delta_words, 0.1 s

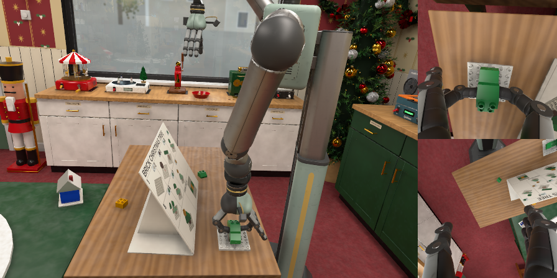R -49 95 1254, 0 100 0, -24 0 -97, 126, tips 0 -75 145, 23 74 147, 0 74 147, -23 74 147. L 114 579 713, 6 100 1, -100 6 -4, 25, tips 0 23 127, 23 -86 142, 0 -20 123, -23 -78 145. Base. Camera 621, 2 36 93, 100 -6 0

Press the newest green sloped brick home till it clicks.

R left 1 near 2 tipaway 0 L down 1 tipaway 0 close 1t500501500i500500500m500501500r500499500 B500500500
